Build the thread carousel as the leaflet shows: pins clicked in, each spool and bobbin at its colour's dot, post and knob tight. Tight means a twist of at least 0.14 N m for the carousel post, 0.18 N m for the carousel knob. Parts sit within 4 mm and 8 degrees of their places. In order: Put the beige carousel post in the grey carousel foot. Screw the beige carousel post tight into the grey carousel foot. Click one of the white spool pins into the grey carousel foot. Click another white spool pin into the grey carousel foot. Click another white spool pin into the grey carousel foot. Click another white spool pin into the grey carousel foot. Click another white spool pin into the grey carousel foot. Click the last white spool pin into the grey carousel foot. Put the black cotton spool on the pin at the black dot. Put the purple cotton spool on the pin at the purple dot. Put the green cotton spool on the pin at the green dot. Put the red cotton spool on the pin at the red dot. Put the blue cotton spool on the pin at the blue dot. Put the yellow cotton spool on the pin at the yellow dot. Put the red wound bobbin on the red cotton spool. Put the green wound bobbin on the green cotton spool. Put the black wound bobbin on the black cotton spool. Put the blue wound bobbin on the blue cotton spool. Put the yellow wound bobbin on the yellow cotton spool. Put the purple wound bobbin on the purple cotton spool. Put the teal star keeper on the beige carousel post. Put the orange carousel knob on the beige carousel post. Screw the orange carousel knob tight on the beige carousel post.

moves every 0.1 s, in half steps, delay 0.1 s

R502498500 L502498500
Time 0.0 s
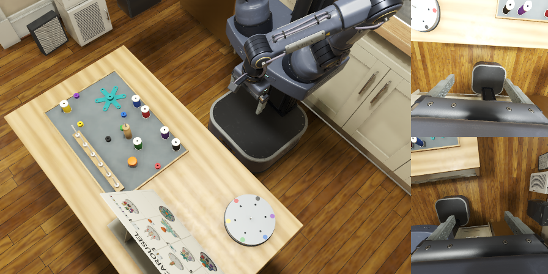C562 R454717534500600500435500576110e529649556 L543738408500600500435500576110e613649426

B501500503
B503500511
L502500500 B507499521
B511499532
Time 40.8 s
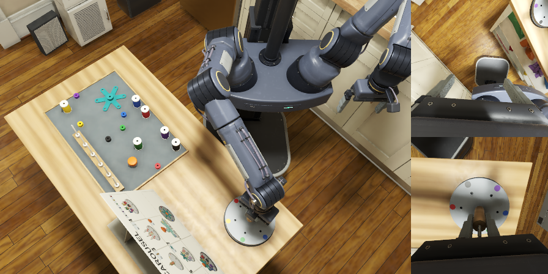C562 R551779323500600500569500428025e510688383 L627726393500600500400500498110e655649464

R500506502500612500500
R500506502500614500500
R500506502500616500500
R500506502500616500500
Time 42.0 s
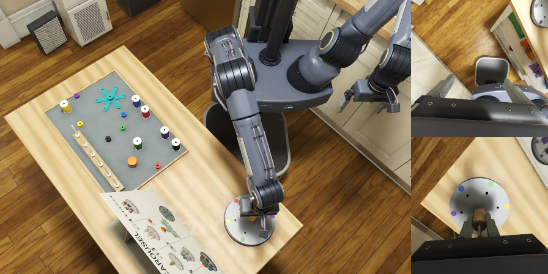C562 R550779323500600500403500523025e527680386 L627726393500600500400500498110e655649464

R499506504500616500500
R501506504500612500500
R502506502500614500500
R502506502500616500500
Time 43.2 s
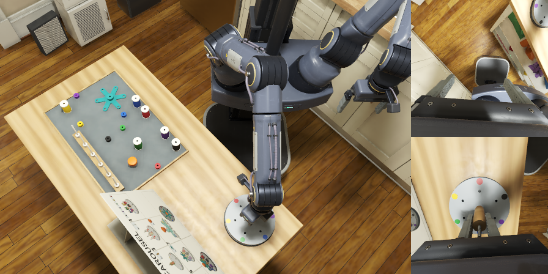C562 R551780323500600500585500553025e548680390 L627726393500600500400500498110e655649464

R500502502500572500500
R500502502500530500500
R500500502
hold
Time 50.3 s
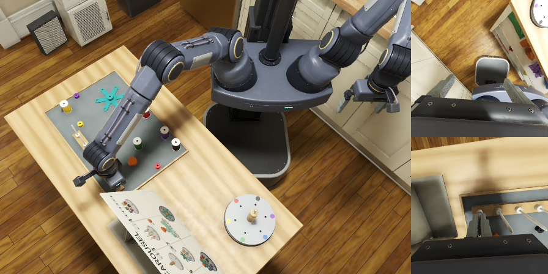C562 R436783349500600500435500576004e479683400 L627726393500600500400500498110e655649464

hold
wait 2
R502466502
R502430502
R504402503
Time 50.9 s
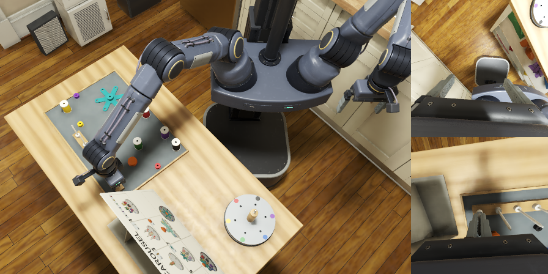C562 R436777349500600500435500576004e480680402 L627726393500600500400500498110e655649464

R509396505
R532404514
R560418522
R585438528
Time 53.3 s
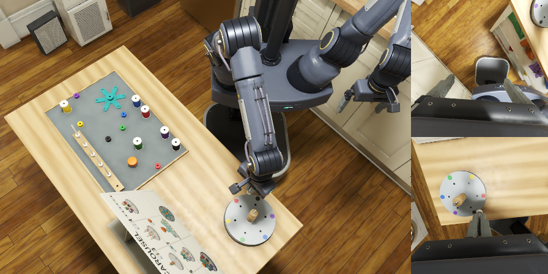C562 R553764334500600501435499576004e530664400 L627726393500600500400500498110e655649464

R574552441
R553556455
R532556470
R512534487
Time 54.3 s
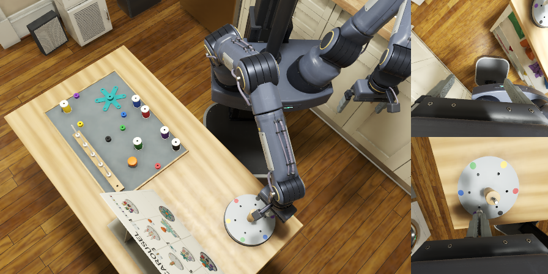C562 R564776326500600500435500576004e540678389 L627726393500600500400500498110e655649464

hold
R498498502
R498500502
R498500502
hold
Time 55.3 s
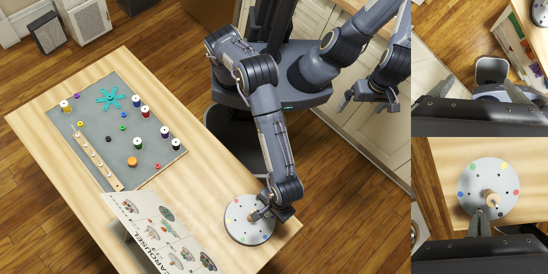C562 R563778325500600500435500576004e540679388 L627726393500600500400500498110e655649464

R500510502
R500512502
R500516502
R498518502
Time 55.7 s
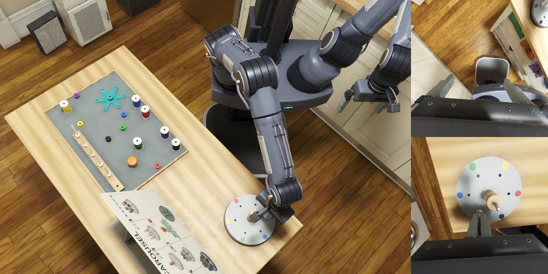C562 R563780325500600500435500576004e540681388 L627726393500600500400500498110e655649464

R498524502
R498522502
hold
hold
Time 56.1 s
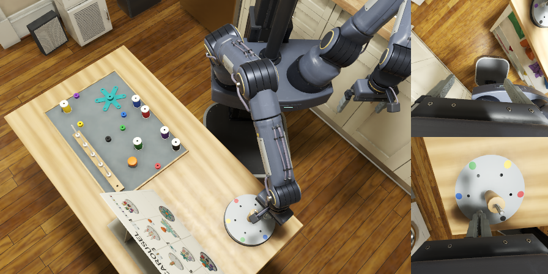C562 R563783325500600500435500576004e541682387 L627726393500600500400500498110e655649464

R497504504
R497496504
R497494504
hold
hold
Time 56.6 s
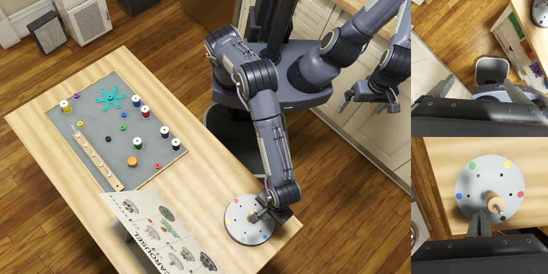C562 R563783325500600500435500576004e540681387 L627726393500600500400500498110e655649464

hold
R500494502500500500514
hold
hold
hold
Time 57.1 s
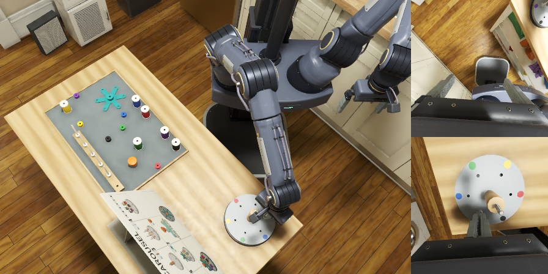C562 R563782325500600500435501576016e540681387 L627726393500600500400500498110e655649464

R498494502
R498468502
R498434502
R491416505
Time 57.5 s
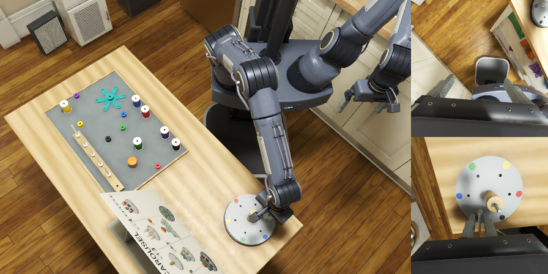C562 R563778325500600500435500576018e540678389 L627726393500600500400500498110e655649464

R479414509
R449430521500498500500
R419448533500498500504
R395466542502498500500
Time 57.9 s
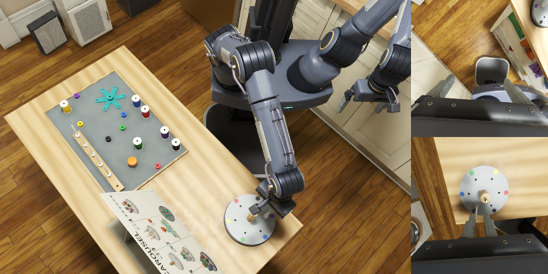C562 R553761329500600499434501575018e532668397 L627726393500600500400500498110e655649464

R391478542
R394488540500498500500
R392492540
R392494538500498500500
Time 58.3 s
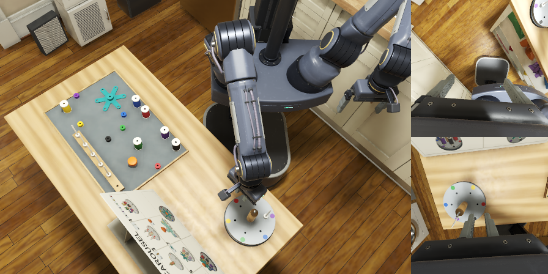C562 R534758336501600499433501574022e519661405 L627726393500600500400500498110e655649464

R390496538
R390500536500498500500
R388502535
R387504533502498502500
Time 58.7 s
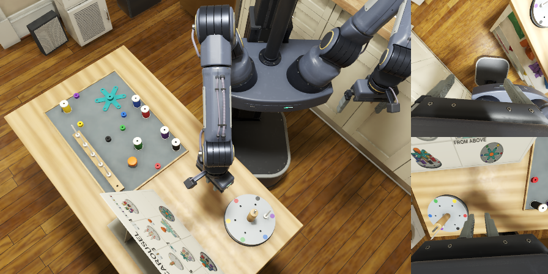C562 R511758343501600500432501574022e508658411 L627726393500600500400500498110e655649464

R393504530
R389506530500498500500
R389506530
R387508527500498500500
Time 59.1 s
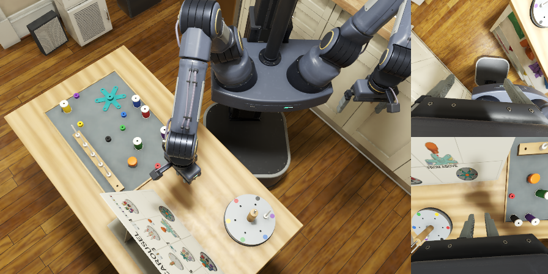C562 R487759349501600500431501573022e499659414 L627726393500600500400500498110e655649464

R392508524
R390510524500498502500
R388512523
R390512522500498500500
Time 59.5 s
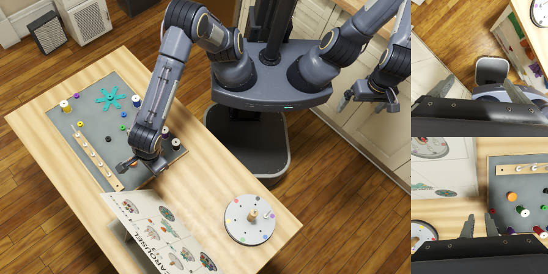C562 R464761354500600500430500572022e491662414 L627726393500600500400500498110e655649464

R388512521500498500500
R388514519
R393516518
R407518514500498502500
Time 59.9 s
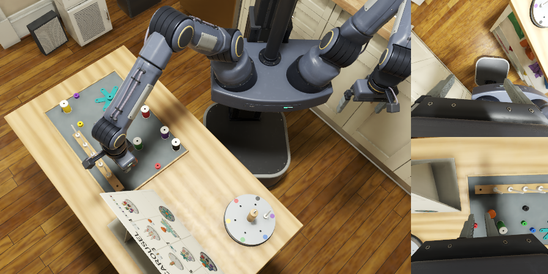C562 R440764357501600500430500571022e482670411 L627726393500600500400500498110e655649464

R426518510
R461510505
L502500502
hold
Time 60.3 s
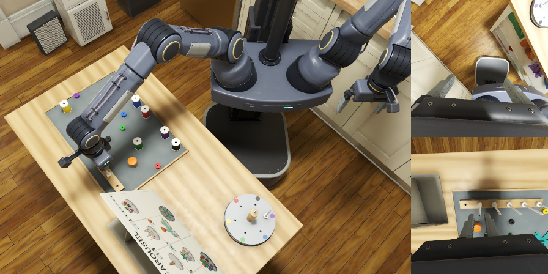C562 R427767359500600500429500570022e477675410 L627726393500600500400500498110e655649464

R502498502
hold
hold
R504498503
hold
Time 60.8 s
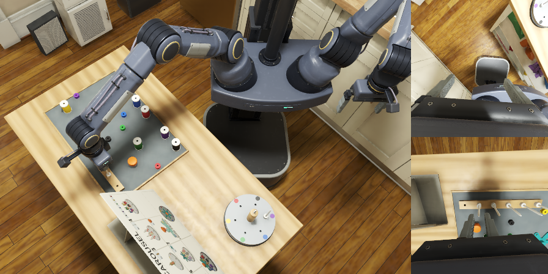C562 R427767359500600500429500570022e477675410 L627726393500600500400500498110e655649464

hold
R502498500
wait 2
R504532503
R504566503
R502578502
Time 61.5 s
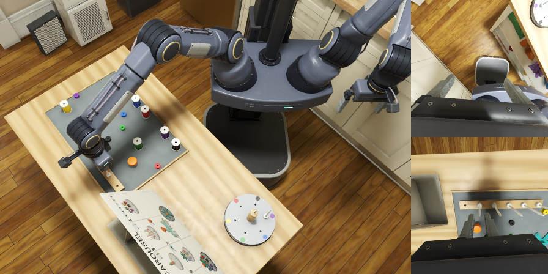C562 R428774359500600500429500570022e476678408 L627726393500600500400500498110e655649464

R500566502
R502536502
R502512502498500500500
hold
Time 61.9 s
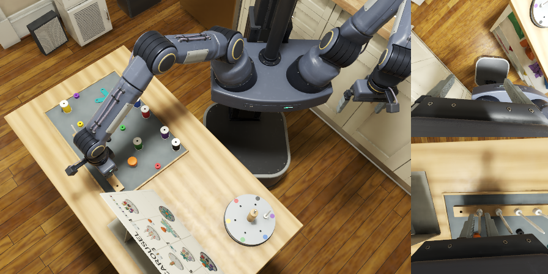C562 R428783359500600500429500570022e474682406 L627726393500600500400500498110e655649464

R500496502500500500478
R502496500
R502498500
hold
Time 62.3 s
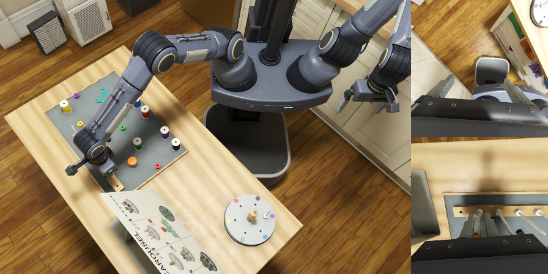C562 R428783359500600500429500570021e474682406 L627726393500600500400500498110e655649464

hold
hold
hold
hold
R502466502
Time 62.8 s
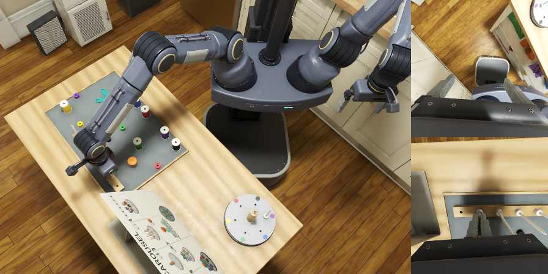C562 R428783359500600500429500570004e474682406 L627726393500600500400500498110e655649464

R504436501
R521424495
R544432488
R570442477
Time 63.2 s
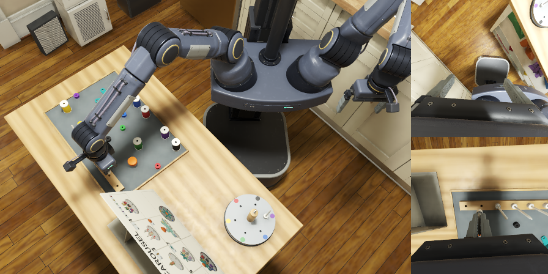C562 R432770357500600500429500570004e478674409 L627726393500600500400500498110e655649464

R589450470
R604458465
R604464465
R604468465
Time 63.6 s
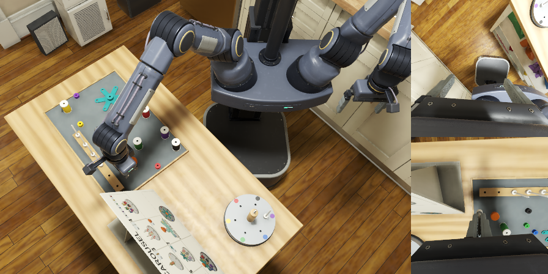C562 R452761350500600500429500570004e488667410 L627726393500600500400500498110e655649464

R606470464
R608472464
R608474462
R606476464
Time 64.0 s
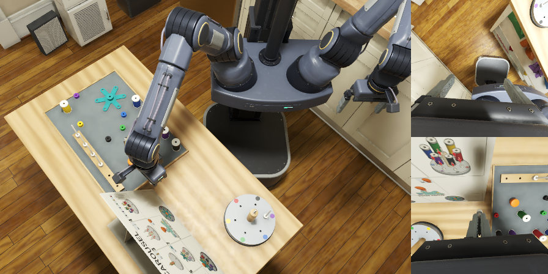C562 R474756343500600500429500570004e497663409 L627726393500600500400500498110e655649464

R608480462
R610482462
R608484464
R608486464
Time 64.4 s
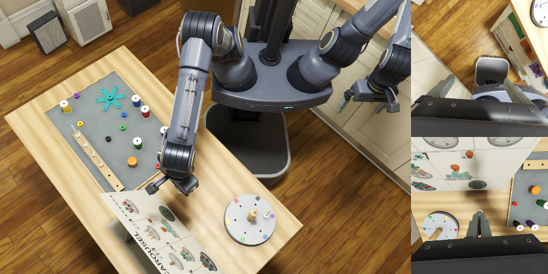C562 R500752334500600500429500570004e506662406 L627726393500600500400500498110e655649464

R606488464
R606492464
R610494462
R610498462
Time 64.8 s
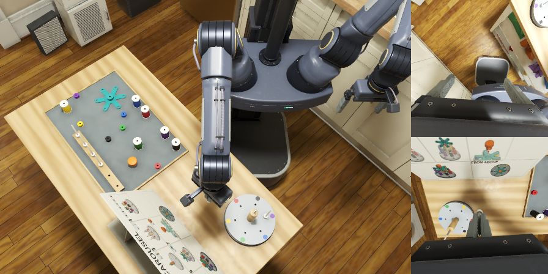C562 R520750326500600500429500570004e516665400 L627726393500600500400500498110e655649464

R608502464
R606508464
R608516464
R602530465
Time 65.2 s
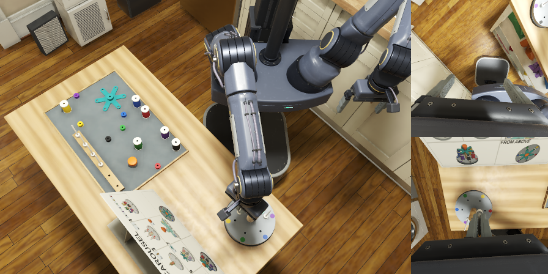C562 R546753318500600500429500570004e529672393 L627726393500600500400500498110e655649464

R591546468
R568570477
R540590485
R517590494
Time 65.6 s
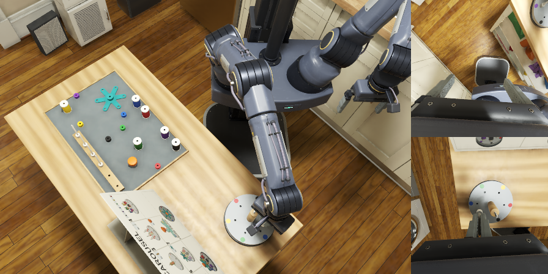C562 R558766313500600501429499570004e538684385 L627726393500600500400500498110e655649464

R502574500
R497544504
hold
R500498502
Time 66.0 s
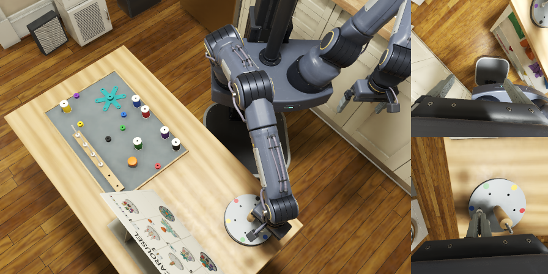C562 R559777313500600500429500570004e539688383 L627726393500600500400500498110e655649464

hold
hold
R498506502
R498512502
R498516502
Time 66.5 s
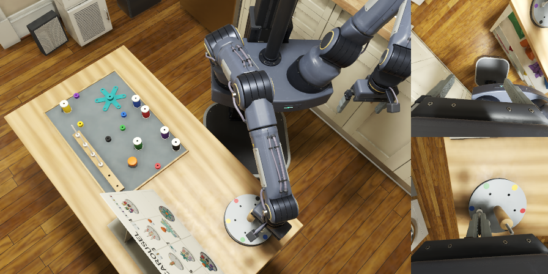C562 R558778313500600500429500570004e539688383 L627726393500600500400500498110e655649464

R500514502
R500514502
R500516502
R500520502
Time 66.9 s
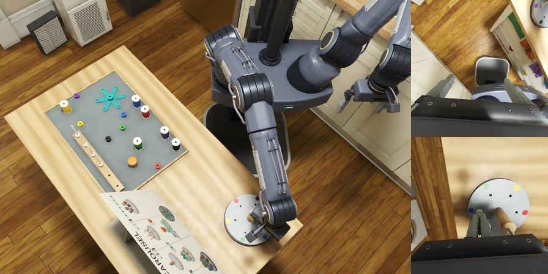C562 R558781313500600500429500570004e539690382 L627726393500600500400500498110e655649464

R500522502
R500520502
hold
hold
